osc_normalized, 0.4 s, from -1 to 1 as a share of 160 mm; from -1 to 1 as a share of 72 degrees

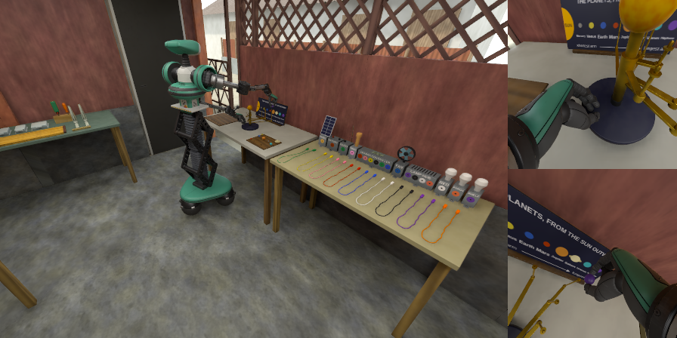R 658 -405 1006, -1 1 -100, 92 -38 -1, 9, tips 14 30 124, 15 64 126, 6 45 64, -10 42 57, -22 41 52. L 453 -198 841, 13 -52 -85, -97 -26 0, 6, tips 15 -36 124, 24 -57 125, 6 -58 125, -10 -41 66, -22 -39 60. Base. Camera -1255 -1616 1659, 68 51 -53, 60 -80 -1

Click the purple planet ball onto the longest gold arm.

[0.005, 0.010, -0.009, 0.000, 0.000, 0.000, 1.00, 0.000, 0.000, 0.000, 0.000, 0.000, 0.000, 0.000, 0.000, 0.000, 0.000, 0.000, 0.000, 0.000, 0.000, 0.000, 0.000, 0.000, 0.000, 0.000, 0.000, 0.000, 0.71, 0.000, 0.000, 0.000, 0.000, 0.000, 0.000, 0.006, 0.000, 0.002, 0.000, 0.000, 0.000, 0.000, 0.000, 0.000, 0.000, 0.000, 0.000]
